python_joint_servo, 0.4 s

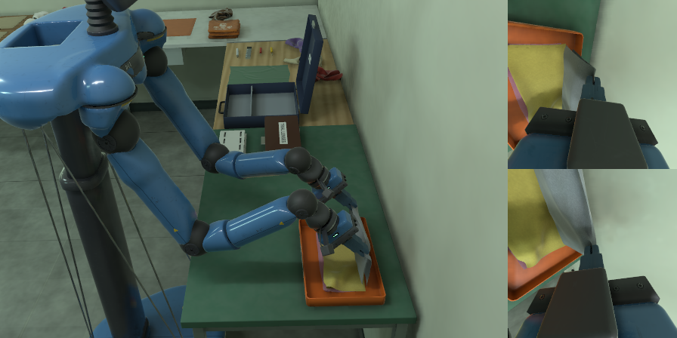R joints 9 21 102 7 -78 -98, 683 -286 143, 71 0 -70, 70 0 71, 2. L joints -35 34 80 -24 -76 123, 682 -92 143, 70 0 -71, 71 0 70, 2. Torso joints 660. Base. Camera 453 -1264 1070, -4 83 -56, 100 1 -5
right.servo_j([0.157, 0.362, 1.786, 0.114, -1.364, -1.707])
right.gripper.move(0.002)
left.servo_j([-0.605, 0.601, 1.389, -0.427, -1.329, 2.139])
left.gripper.move(0.002)
torso.move(0.660)
base.move(0.000, 0.000, 0.000)

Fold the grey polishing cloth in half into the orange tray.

right.servo_j([0.158, 0.328, 1.783, 0.116, -1.326, -1.713])
right.gripper.move(0.003)
left.servo_j([-0.611, 0.576, 1.381, -0.435, -1.300, 2.158])
left.gripper.move(0.003)
